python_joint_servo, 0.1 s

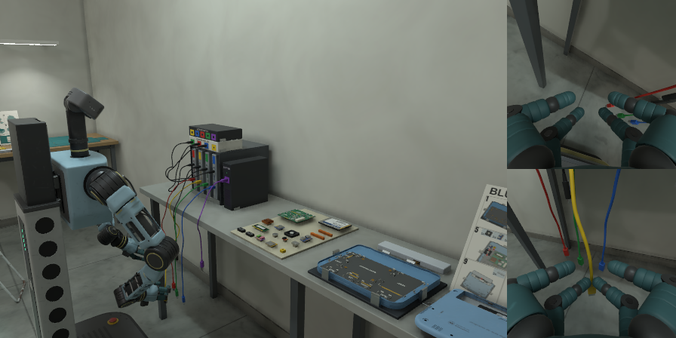R joints 31 28 -127 87 -59 -79 -139, 307 -79 435, 88 32 -35, 34 -94 -1, 36, tips 19 -26 111, 19 26 111, -19 9 129, -19 -8 128. L joints 48 45 -124 119 -26 -80 -120, 333 154 496, 76 -3 -65, 31 -86 40, 37, tips 19 27 111, 19 -26 111, -19 -18 131, -19 19 131. Torso joints 473. Base. Camera -317 -1495 1324, 60 77 -24, 79 -62 -1
right.servo_j([0.549, 0.482, -2.215, 1.516, -1.024, -1.377, -2.422])
right.gripper.move(0.036)
right.move_thumb(0.019, -0.026, 0.111)
right.move_index(0.019, 0.026, 0.111)
right.move_middle(-0.019, 0.009, 0.129)
right.move_ring(-0.019, -0.008, 0.128)
left.servo_j([0.831, 0.778, -2.167, 2.078, -0.454, -1.397, -2.088])
left.gripper.move(0.037)
left.move_thumb(0.019, 0.027, 0.111)
left.move_index(0.019, -0.026, 0.111)
left.move_middle(-0.019, -0.018, 0.131)
left.move_ring(-0.019, 0.019, 0.131)
torso.move(0.473)
base.move(0.000, 0.000, 0.000)

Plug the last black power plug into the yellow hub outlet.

right.servo_j([0.548, 0.482, -2.215, 1.515, -1.025, -1.377, -2.421])
right.move_index(0.019, 0.027, 0.111)
right.move_middle(-0.019, -0.010, 0.118)
right.move_ring(-0.019, 0.010, 0.118)
left.servo_j([0.801, 0.568, -2.217, 2.027, -0.593, -1.575, -2.309])
left.move_index(0.019, -0.027, 0.111)
left.move_middle(-0.019, -0.019, 0.130)
left.move_ring(-0.019, 0.019, 0.130)
